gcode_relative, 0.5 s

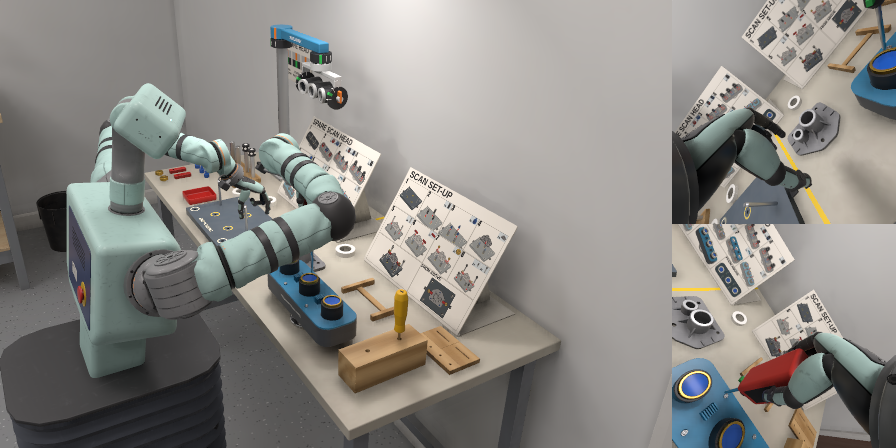R 498 64 1059, 0 -7 -100, 98 21 -1, 35, tips 12 14 105, 17 61 105, 4 62 105. L 442 300 970, 0 1 -100, -100 9 0, 40, tips 13 -3 105, 13 -75 105, 6 -37 62. Base. Camera -151 -1180 1746, 44 77 -46, 87 -49 1

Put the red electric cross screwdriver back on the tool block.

T1 G91 G1 X0.8 Y-2.6 Z0.0 A0.1 B0.0 C-0.9 S20.4
T2 G91 G1 X0.0 Y0.0 Z0.0 A0.0 B0.0 C0.0 S39.7
